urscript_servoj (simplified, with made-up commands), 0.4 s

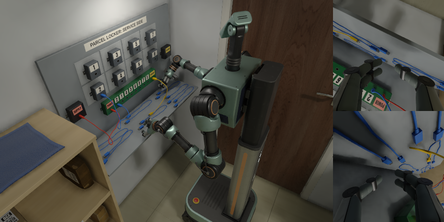R joints 42 18 55 62 -86 -143, 673 -238 883, 29 70 -65, -75 59 31, 27, tips 0 -22 145, 12 22 147, -12 21 146. L joints -20 6 137 14 -64 -68, 468 204 892, 78 -19 -60, -10 91 -41, 26, tips 0 22 145, 12 -22 147, -12 -21 146. Torso joints 681. Base. Camera -266 965 1849, 47 -63 -62, -83 -56 -5
right: servoj([0.7247, 0.3188, 0.9640, 1.0771, -1.5060, -2.4874])
right: rq_move(201)
right: set_thumb([0.000, -0.022, 0.145])
right: set_index([0.012, 0.022, 0.147])
right: set_middle([-0.012, 0.021, 0.146])
left: servoj([-0.3471, 0.1007, 2.3828, 0.2447, -1.1155, -1.1925])
left: rq_move(201)
left: set_thumb([0.000, 0.022, 0.145])
left: set_index([0.012, -0.022, 0.147])
left: set_middle([-0.012, -0.021, 0.146])
set_torso([0.681])
set_base([0.000, 0.000, 0.0000])

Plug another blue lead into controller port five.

right: servoj([0.7683, 0.2867, 0.8850, 0.9961, -1.5292, -2.5819])
right: set_thumb([0.000, -0.022, 0.146])
left: servoj([-0.3477, 0.1018, 2.3834, 0.2456, -1.1149, -1.1917])
left: set_index([0.012, -0.022, 0.146])
